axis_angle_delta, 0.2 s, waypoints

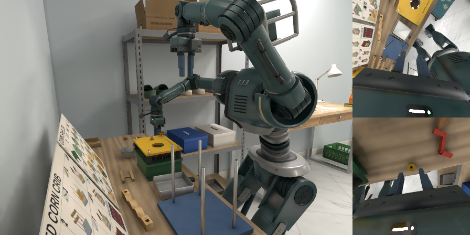R 411 -372 65, 0 0 -100, 24 -97 0, 40. L 331 30 431, 1 0 -100, -86 -50 -1, 30. Base. Camera 508 849 455, -16 -96 -22, -99 17 -2

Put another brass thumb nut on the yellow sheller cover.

right position: 0.0 0.0 -2.0; rotation: -0.02 -0.95 -0.30 0.1
left rotation: -0.91 -0.42 0.00 0.1
base: 0.0 0.0 0.0
